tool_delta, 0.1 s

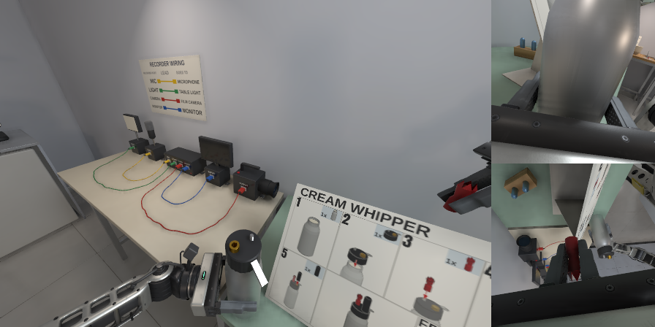R 356 186 215, -57 81 15, -26 0 -97, 17. L 13 419 204, 100 -1 -3, -3 0 -100, 78. Base. Camera 499, 0 47 88, 100 0 0

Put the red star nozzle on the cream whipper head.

R452511528498500496484 L500500500500500500490 B500500500
